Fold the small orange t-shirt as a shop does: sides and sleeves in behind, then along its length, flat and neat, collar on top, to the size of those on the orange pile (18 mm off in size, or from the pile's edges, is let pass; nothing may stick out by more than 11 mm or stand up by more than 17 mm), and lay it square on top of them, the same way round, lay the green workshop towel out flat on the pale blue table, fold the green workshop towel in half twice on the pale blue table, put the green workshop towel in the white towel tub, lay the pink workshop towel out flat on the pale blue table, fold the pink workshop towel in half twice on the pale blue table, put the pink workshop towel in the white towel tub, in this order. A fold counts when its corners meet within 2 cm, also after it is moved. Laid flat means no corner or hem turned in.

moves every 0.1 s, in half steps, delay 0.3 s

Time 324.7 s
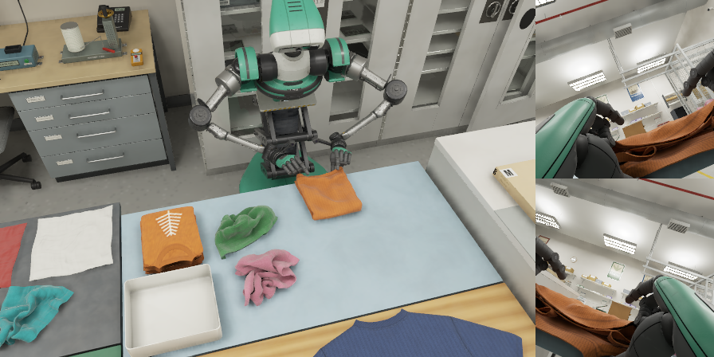C546 R537813561561538430511409460054t515500625i515594626m506543574r490540566l479539560e428786621 L566813568482537409489591539053t515500624i515406626m507456574r490459566l479461560e640780658

R499486498 L502486499
R497486499 L502488499
R499488498 L501488497
R499488496 L500488496
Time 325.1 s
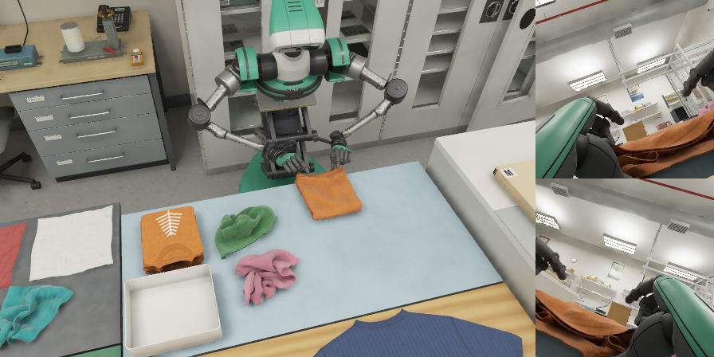C546 R537810561561538430511409460054t515500625i515594626m506543574r490540566l479539560e427785621 L566810568482537409489591539053t515500624i515406626m507456574r490459566l479461560e640779658

R500488494499500498500 L502488495
R500490494 L502490495
R501492491 L502492493
R500494489i500501500 L503494490i500499500e498490494
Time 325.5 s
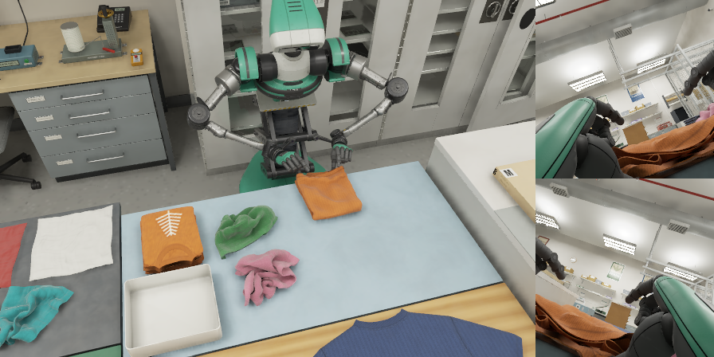C546 R536808560561537430510409460054t515500625i515594626m506543574r490540566l479539560e426785621 L567808567482537409489591539053t515500624i515406626m507456574r490459566l479461560e641778659

R498498488t500502500i500499500 L506496487t500496500i500501500
R498500488t501511501i501489501m500500498r500500498l500501498 L505498485t500488501i500509501m500500498r500500498l500499498
R500500500t500503500i500498500m499500500r500500499l500501500 L500500500500500500500t500477501i501518501m500500497r500500497l500500497
Rt500512500i500490500m500500498r500500498l500500499 Lt500471500i501521499m500500497r500500497l501500497
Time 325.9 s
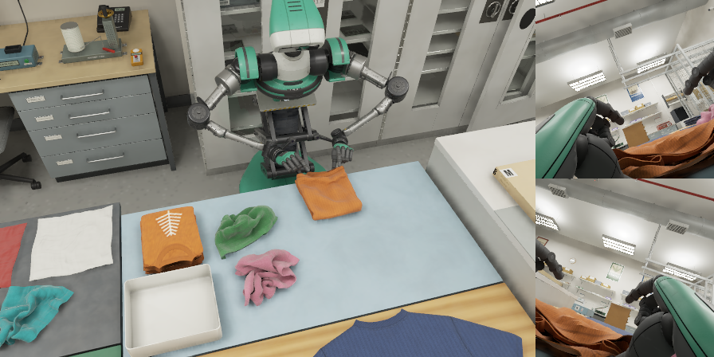C546 R536807558561537430510409461054t515500625i515594626m506543574r490540566l479539560e427784621 L567807566482538409489591540058t516504624i515406626m507456574r490459566l479461560e641777658

Rt501520499i501482499m500500497r500500497l500500497 L499500498t500474499i501517498m500500497r500500497l501500497
Rt501523498i501477498l501500497 L499500498t501475495i502522494m500500497r500500497
Rt501524495i502476495m500500497r500500497l501501498 Lt501479495i502519495m500500497r500500497l500500498
Rt501523493i502479493m500500497r500500497l501501498 Lt501483495i502514495m500500497r500500497l500500498
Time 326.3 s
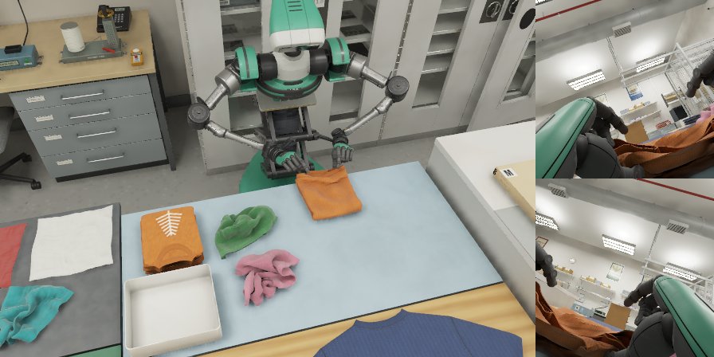C546 R536807558561537430510409460032t515515625i515580626m506543571r490540564l479539558e427784621 L567807566482538409489591540020t516478624i516429625m507456570r490459562l479461556e641777658

R500500500t499492502i499508502m500500499r500500499l500500499 Lt498513503i497487504m499500500r500500499l500500499
Rt499478504i498521504m500500506r500500505l500499504 Lt498523504i497477504m500500507r500500505l500500504
Rt499471503i498528503r500501504 Lt498530503i497471503m500500507
Rt499478500i499520500r500501504 Lm500500505
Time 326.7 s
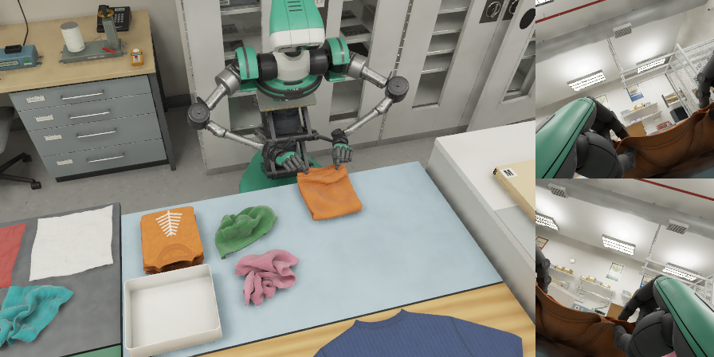C546 R536807558561537430510409460000t516536621i517559622m506543568r490540560l479540555e427784621 L567807566482538409489591540000t516464622i517441623m506456567r491460559l479461554e641777658

Rt500483500i500516500r500500502 Lt500515500i500486500r499500502l500500502
Rt500491500i500508500 Lt501509500i501492500r499500502l500500502
hold
Lr500500501
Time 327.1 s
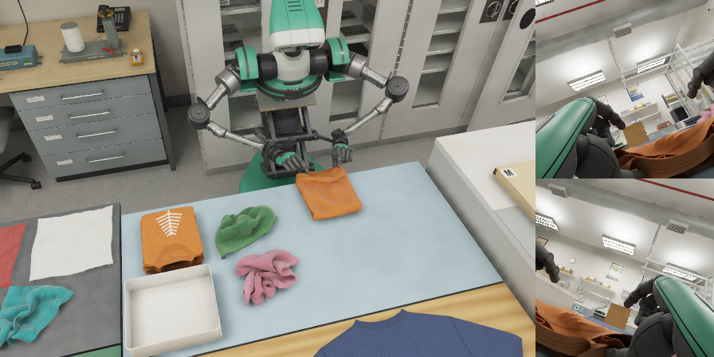C546 R536807558561537430510409460047t515505625i515590625m506543574r490541566l479539559e427784621 L567807566482538409489591540045t514494625i514412626m506456574r490460565l479461558e641777658

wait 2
L500500500497500499500
hold
L498500501
hold
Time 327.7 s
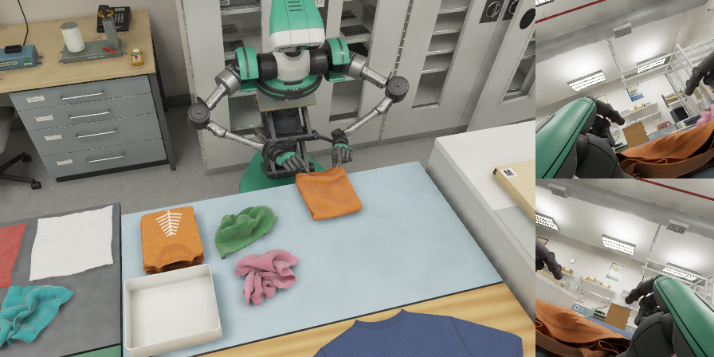C546 R536807558561537430510409460053t515500625i515593626m506543574r490540566l479539559e427784621 L567807566482538409489591540053t515500625i515407626m506456574r490460566l479461560e641777658

hold
R499500498 L502498499
R499500496 L503498497
R497498492 L504498492
R497496491 L505498490501500502500
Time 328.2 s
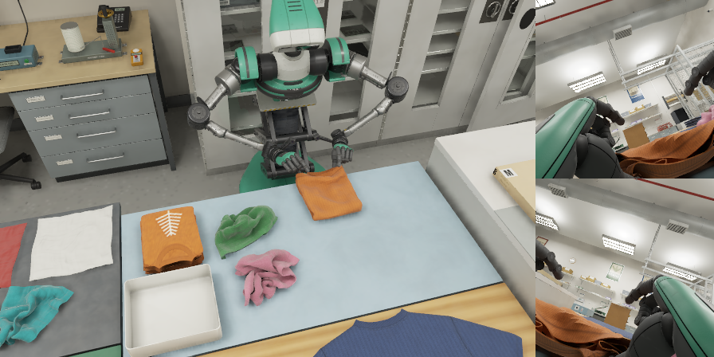C546 R536807558561537430510409460053t515500625i515593626m506543574r490540566l479539559e427784621 L567807566482537409490592539053t515500625i515407626m506456574r490460566l479461560e641777658

R496496489 L505498490
R495498487499502503500 L507498489
R497498486 L507498489502500499500
R497498486 L508498486
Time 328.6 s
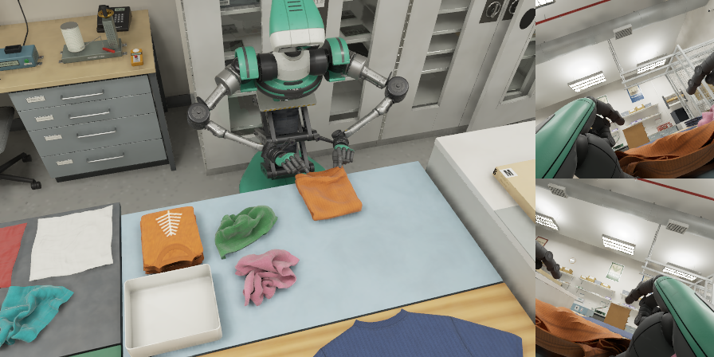C546 R536807556561537430510409460053t515500625i515593626m506543574r490540566l479539559e427784621 L568807564482537409489591539053t515500625i515407626m506456574r490460566l479461560e641777658

R499498485 L508498486
R497500486 L506500487
R499500485 L506500487
R497500486 L506500487
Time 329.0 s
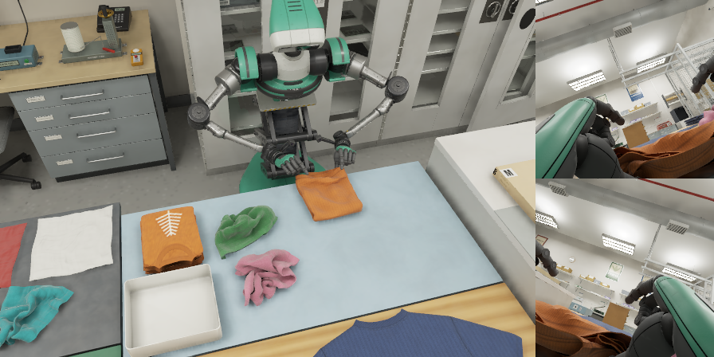C546 R535807553560537429511409461053t515500625i515593626m506543574r490540566l479539559e427784620 L569806561482538409489591540053t515500625i515407626m506456574r490460566l479461560e641777658

R499498485 L507498489
R498498488 L505498492
R501498491 L505498492
R500500494 L504500494
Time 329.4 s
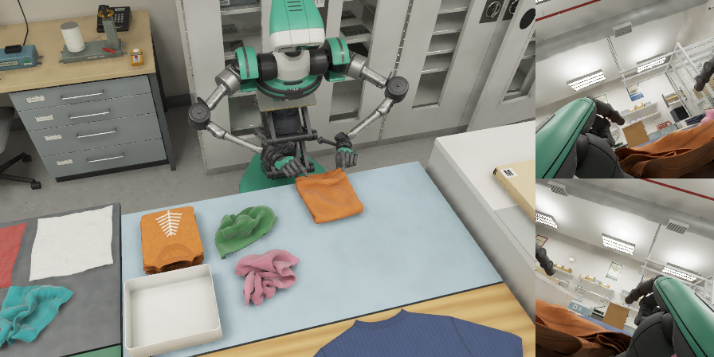C546 R535807550560537429511409461053t515500625i515593626m506543574r490540566l479539559e428784620 L570806559482538409489591540053t515500625i515407626m506456574r490460566l479461560e640777657

L501500497
hold
hold
hold
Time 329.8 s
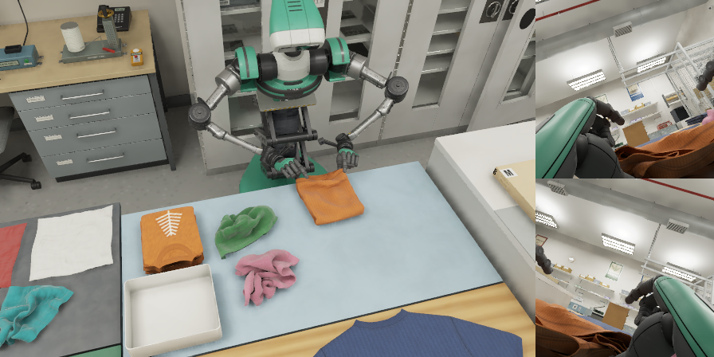C546 R535807548560537429511409461053t515500625i515593626m506543574r490540566l479539559e428784620 L571806558482538409489591540053t515500625i515407626m506456574r490460566l479461560e640776657

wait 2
R500498500
Rt500501500i500499500
R500500500502500499500t500504500i500496500r500500499 L500500500t500498500i500502500
Rt500501500i500499500r499500500 L500502500503498501500t500488501i500512501m500500498r500500498l500500498e499494496
R501504502504500500500t500502500i500498500 L500504500504498500500t500498500i500502500m499500500r501500500l501500500
R500504500507500502500t500514500i501487500m500500498r500500498l500500499 L498504501507498502500t500498500i500502500m500500501r501500500
R500506500510500503500t500503500i500497500m500501500r501500500l500500501 L498506501509498501500t500488499i501511499m500500498r500500499l500500499
R500504500510500503500t500503500i500498500m500500501r500500501l500500501 L500506500509498501500t499500499i500500499m501500500r499500500l499500500
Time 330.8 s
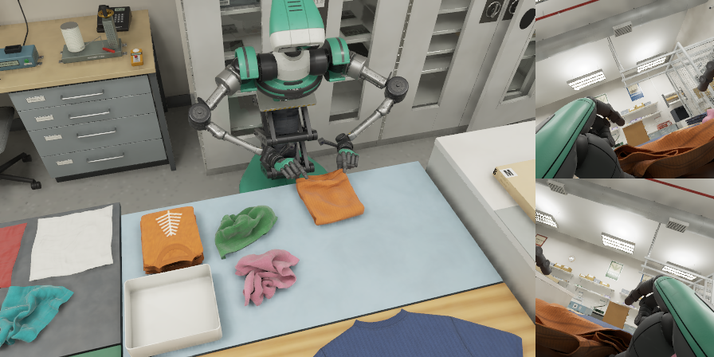C546 R535807548560538430511409460050t515502625i515591626m506543574r490540566l479539559e428784620 L571807558482539409489591541043t516494625i515414626m506456573r490460565l478461559e640776656

R501506502510500503500t500503500i500494500m500500501r500500501l501500500 L501506502509498501500t499499499i499501499m500500501l500500501
R498506501510500503500t500513499i501484499m500500497r500500498l500500498 L501506502510498503500t500495499i500508499m500500501l501500500
R498506501512500504500t500501500i500499500m500500499r499500500l500499500 L500506500511498502500t501481498i502522497m500500497r500500498l501500498
R500506500515500505500t500502500i500502500m500500501r500500501l500500501 L500506500514498503500t500498500i500501500m500500501r500500501l501500500
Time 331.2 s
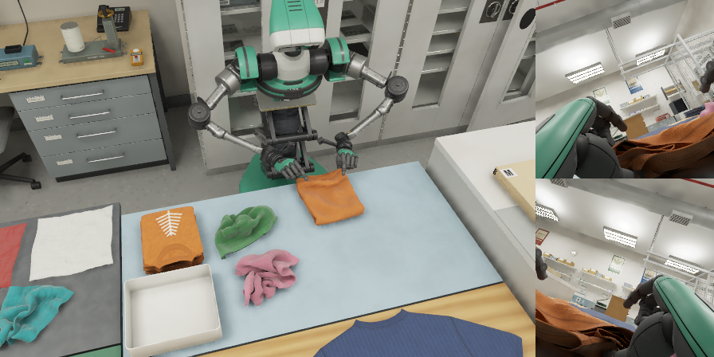C546 R535808548559543432512412454041t515509625i515584626m506544574r490540566l479539560e427783620 L571809558483544412488588546038t515490625i515417626m506457573r490460565l478461559e640776657

R502508499517500506500t499501500i499502500r500500501e498482494 L500506500517498505500t499501501i499498501m500500501r500500501l500500501
R502506499517502506500t499500500 L500506500518498504500t500502501i499496501
R501506502517502506500t500505500i500495500 L499506498520498503500i500502500
R501506502520502508500t501507499i501493499m500500499l500500499 L497506499520498503500t501487498i501513498m500500498r500500498l500500498e500482496
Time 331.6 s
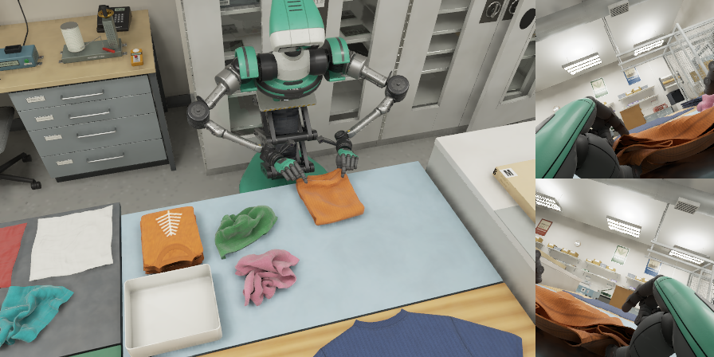C546 R535810549558551436515417447032t515514625i515578626m506544574r490540566l479539560e427781620 L571810558483551415485584553025t515482624i516427625m506457574r490460565l479461559e640775657

R500504500520502508500t500501500i500499500m499500500 L500504500520498503500t500496500i500503500m500500501r501500500l501500500
R502504499520502508500t500504500i500496500m500500501 L500504500521498505500t500490498i501508498m500500499
R502504499521502509500m500500501 L499504498523498504500t502477494i503520494m500500498r500499498l500499498
R502504499522502509500t500505500i500495500l500500501 L499502498523498504500t503466487i505531487m500500497r499500497l500500497
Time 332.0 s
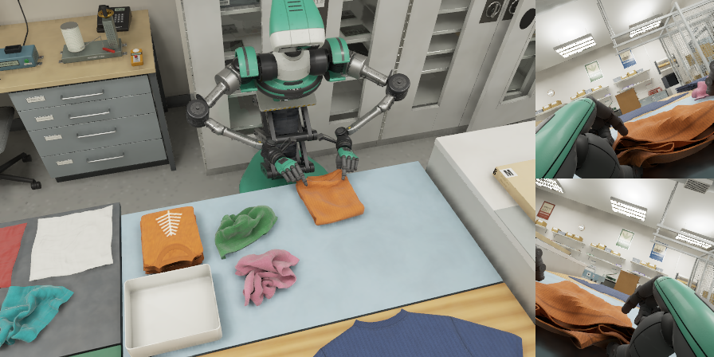C546 R535812549555561443518425436023t516520624i516572625m506544574r490540566l479539559e427777618 L571812558483561423482575564017t516476624i516433624m506457573r490460565l479461559e641772656

R501502497522502509500t500502500i500499500 L499500498525498504500t503473489i504524489m500500497r499500497
R501502497522502509500t500511498i501489498m500500498r500500498l501500499 L501502497525498504500t501482493i503517493m500500497r500500497l501500498
R501500497523502511500t499501500i499499500m500500499r500501500l501500500e510462486 L499502498525498504500t501486495i502512496m500500497l501499498e497472491
R501502497523502511500t500501500i500499500r500500501 L501502497523498504500t500490497i501509498r500500498l500500498
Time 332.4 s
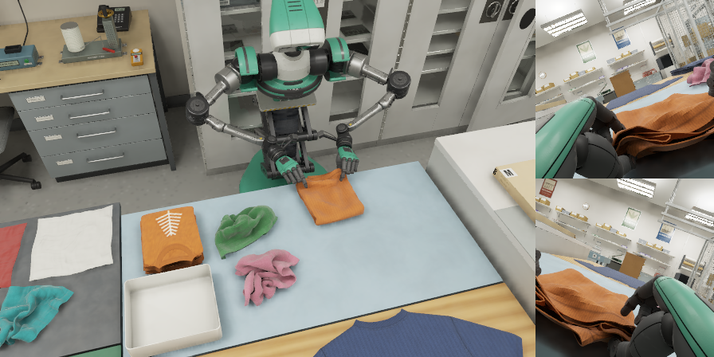C546 R535813549550572452520436426018t515523624i516569625m506543575r490540566l478539560e427773617 L571813558482572433480564574000t516463621i516444622m506457571r490460563l479461557e641768656

R501500497522500509500t501509498i501491498m500500499r500500499l500500499 L501500497523498504500t500493498i500506498
R502502499524500508500t500502500i500499500m500500501r500500501l499500500 L501502497525498504500t500500501i500499501m500500502r500500502l500500502
R501500497524500508500t500505499i500495499m500501500r500500499l500500499 L500500496525498504500t499506502i498493502m500500505r500501503l500500502
R503500497522502509500t500512497i501489497m500500497r500500497l500501498 L500502496525498506500t499506501i498493502m500500505r500500502
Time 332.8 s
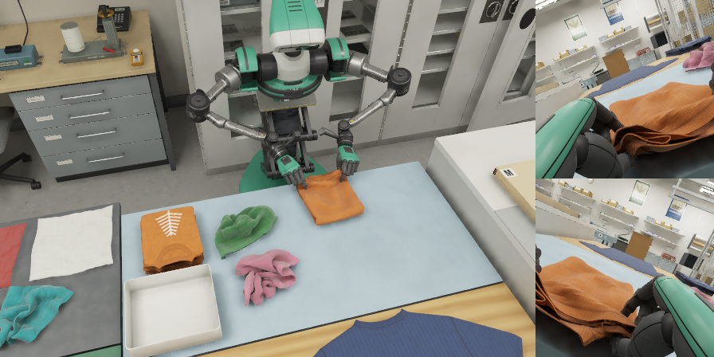C546 R535814548544582463523450417012t515527624i516565625m506543573r490540566l479539560e429767614 L571814558481582446477550583000t516464622i517443623m506457568r490460560l479460554e640764654

R503502497522500509500t501517494i502484494l501501497e519464489 L500502496524500506500t499505501i498494501m500500504r500500502l500500502
R503504497522500509500t501511497i502490497m500500497r500500497 L501502497523500504500t500502501i500498501r500500502
R500502496522500509500t500505499i501494498m500500497r500500497l501501498 L501502497523500504500r500500502l500500502
R500504500520502508500t500503499i500496499l500500498 L499502498520500503500t500499500i500501500r500499502l500500502
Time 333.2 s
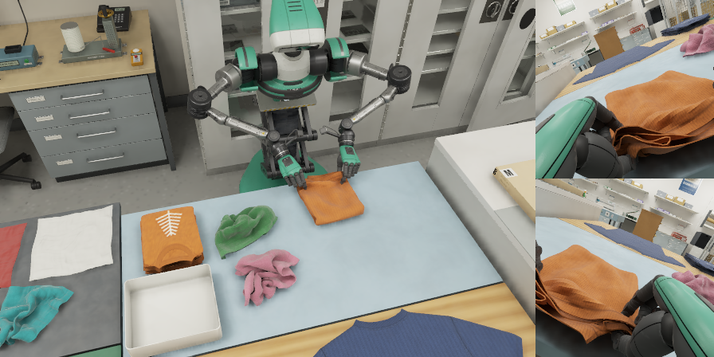C546 R535815549539589477525465410000t516537622i516556623m506544571r490540564l478540557e433760612 L571815557479589460475534590008t515470624i515437625m507457573r490460563l478461556e639760653

R500500500515500507500t500502500i500498500m500500499r500500499l500500499 L499500498516500503500i500502500e493478492
R502500499512500504500t500498501i500502501m500500502r500500502l500500502 L499500498513500501500r500500501
R501500497508500504500t499495501i499506501m500499504l500500503
R500500500t500495501i499506501m500499504r500500502 L500502500i500502499
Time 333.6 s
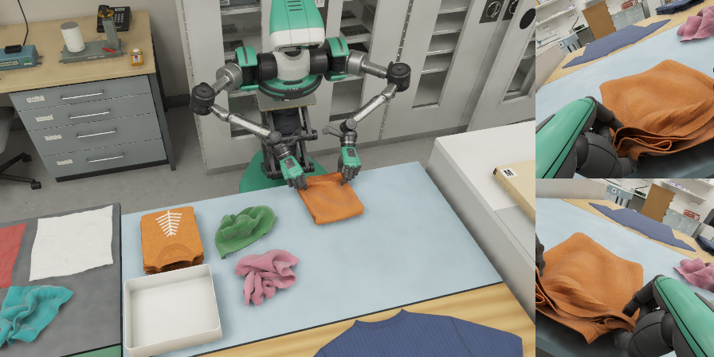C546 R535816548534593490526480406000t516536623i516557624m506544568r490540560l479540555e436755610 L571816557476593473474520594010t515471625i515435626m507457574r490460566l478461559e637756651

Rt500496501i499506501m500500503r500500502l500500502
Rm500500502r500500502
R500500500r500500502l500499501
Ri499502500m500500501r500500502
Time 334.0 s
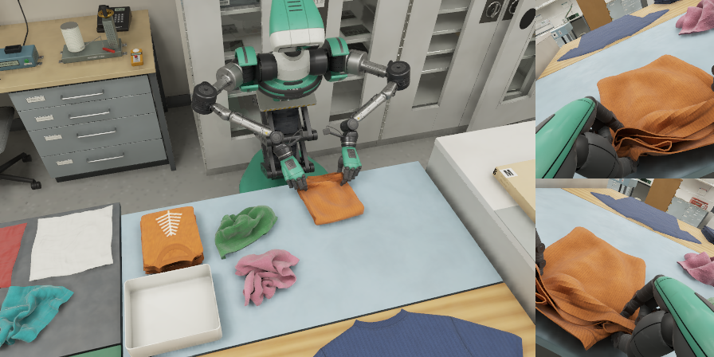C546 R535816548532594494527485405006t515531624i516562625m506543572r490540563l478540557e437754610 L571816557476594478474516595009t515471625i515436625m507457574r490460566l478461560e637755650

Rl500499501
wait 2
Ri500500501
Rt500503500 Lt500498500i500502500
R499500498t500504499i500497499 L499500498t500496499i500503499
R500500496t501513496i502487496m500500498r500500498l501500499 L500500496t501488497i501511497m500500498r500500498l501500498
R502498495t501520493i503481493m500500497r500500497l501500497 L502500495t502481494i503518494m500500497r500500497
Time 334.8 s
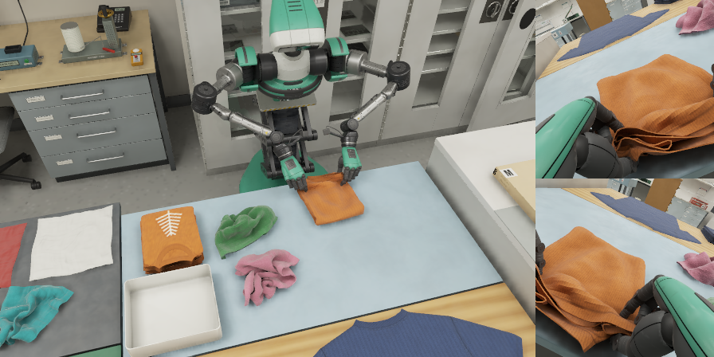C546 R535816548532594494527485405009t515530625i515565626m507543574r490540566l478539559e437754610 L571816557476594478474516595009t515470625i515436625m507457574r490460566l478461560e637755650

R502498495t502519493i503482493m500500497 L502500495t502481493i503518493m500500497r500500497l501500497
R500498496m500500497r500500497l501500497 L502500495i503516494m500500497r500500497
R500500496m500500497r500500497 Lm500500497r500500497l500500498
Rm500500497r500500497l501501498 Li503516494m500500497r500500497l500500498
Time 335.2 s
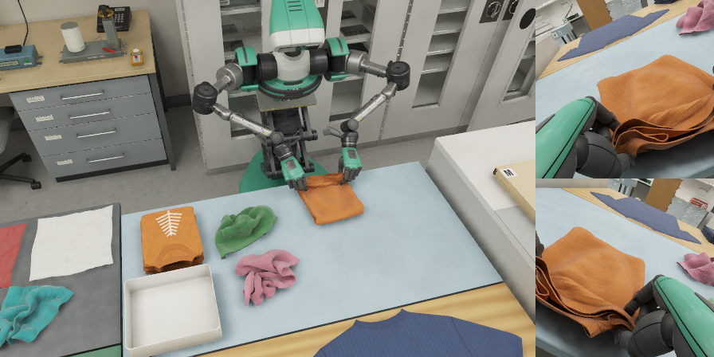C546 R535816547532594494527485405000t516539622i516558624m507543572r490540563l479539557e438754610 L571816556476594478474516595000t516462623i516442624m507457571r490460563l479460557e636755650

Rm500500497r500500497l500500498 Lt501485494i502517493m500500497r500500497l500499498
Rm500500497l500500498 L500500500t501484494i502517493m500500497r500500497l500499498
Ri503483494m500500497r499501497l500500498 Lm500500497l500499498
Rm500500497l500501498 Lm500500497r499499498l500499498
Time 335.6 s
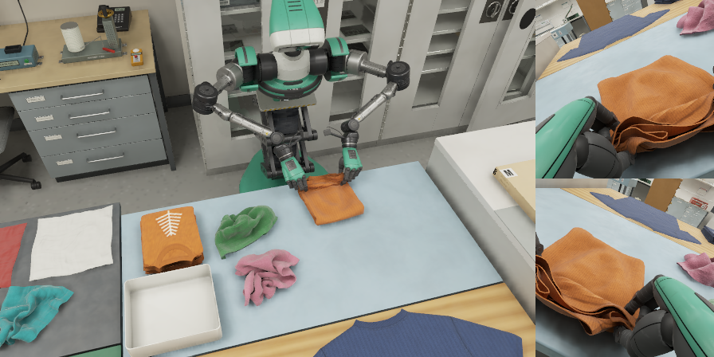C546 R535816547532594494527485405000t516540622i516558624m507544568r491540560l479540554e438754610 L571816556476594478474516595000t516462622i516442624m507456567r491460560l479460554e636755650

Rt501515494i503483493m500500497 Lm500499498l500499498
Rt501516494i503483493m500501498r500501499l500501499 Lm500499498r500499499
Rr500502499l500501499 Lr500499499
Lr500498499
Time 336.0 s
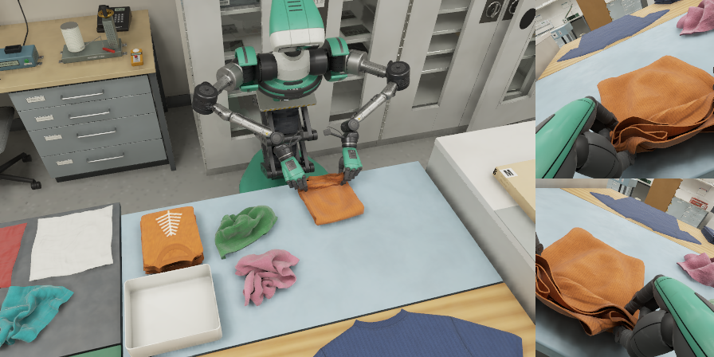C546 R535816547532594494527485405000t516539622i516558624m507544563r490541557l479541552e438754610 L571816556476594478474516595000t516462623i516442624m507456563r490459557l478458551e636755650

Ri503482493
Rr500501499
R500498500t501517494 L500500500
R500490500497500499500e497490503 L500494500498500501500
R500482500495502498500 L499484498496500500500
R499472498490502497500t501517493i503481492 L499474498493500498500
R501468497489502498500 L501466497490500497500
R500460496488502496500t501517493 L500460496486502497500
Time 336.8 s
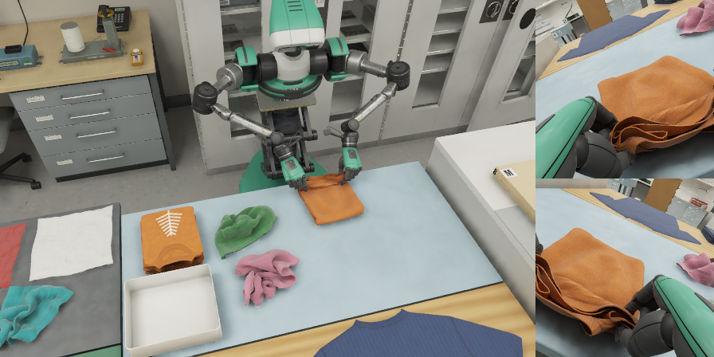C546 R535815547533594493527483405000t516540623i516558625m507545563r490543556l478541551e437753610 L571815556476594477474517595000t516461623i516442624m507455563r490457556l478458551e636754650

R500458496488502496500 L500458496486502497500
R500456494488502496500 L502458495488502496500
R502458493490502497500 L504458492490500497500
R503458490e503480501 L503458490
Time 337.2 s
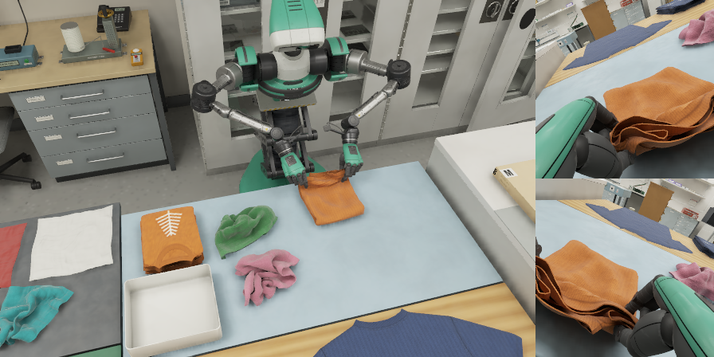C546 R535808546535593485525476406000t516540623i516558625m507545563r490543556l478541551e436753611 L572808555477593470475524594000t516461622i516442624m507455563r490457556l478458551e638753652

R504460488 L502458489e495480498
R503460486 L503458486e496476500
R503458486 L503458484
R503458484 L505460483
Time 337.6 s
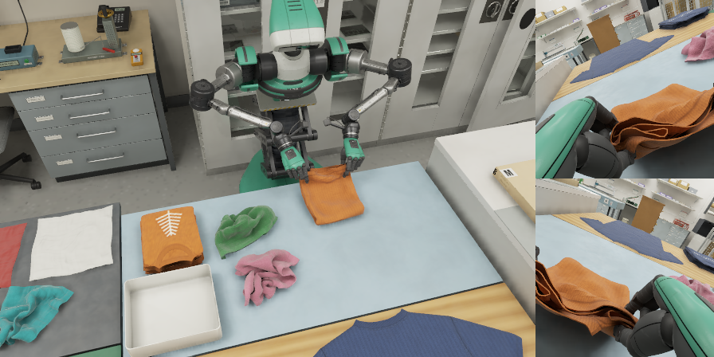C546 R536800544536591480523470407000t516540623i516558625m507545563r490543556l478541551e436750611 L572800553479591465476529592000t516461622i516442624m507455563r490457556l478458551e638751652

R505462483 L506462481
R506466481 L506464481
R505470483 L505468483
R504476488 L502476489
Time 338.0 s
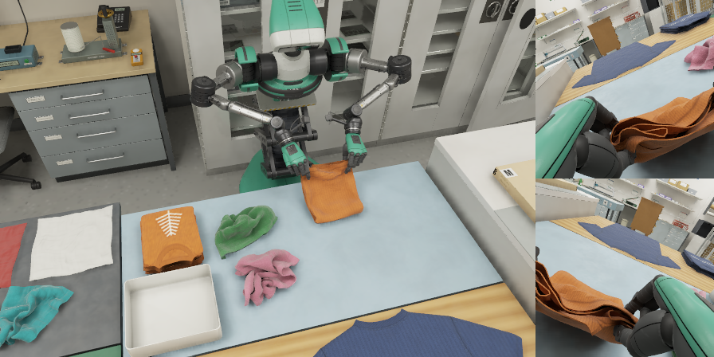C546 R536792541536591480523471407000t516540623i516558625m507545563r490543556l478541551e437746611 L573792550479591465476529592000t516461622i516442624m507455563r490457556l478458551e636747652

R502482493 L504482492
hold
hold
hold
